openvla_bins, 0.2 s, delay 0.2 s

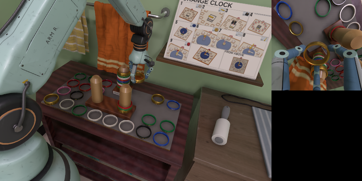R 9 -72 856, -6 78 63, -99 2 -12, 68, tips 0 -42 146, 36 21 146, -36 21 146. Base. Camera 1411, 8 -78 -62

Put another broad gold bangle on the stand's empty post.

93 127 113 126 141 141 95 128 128 128 128 128 128 128 128 128 128 128 128
